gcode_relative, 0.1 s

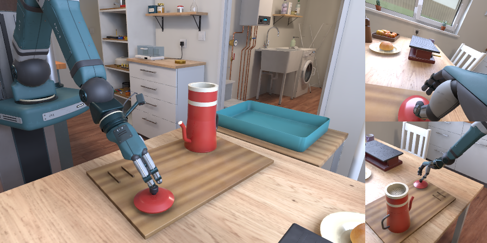R 633 -169 840, 36 25 -90, 67 -74 6, 36, tips 15 21 124, 22 72 125, 4 72 125. Camera 888 -608 1162, -36 87 -35, 92 39 2

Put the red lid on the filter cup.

G91 G1 X0.0 Y0.0 Z-9.1 A0.0 B0.0 C0.0 S35.8
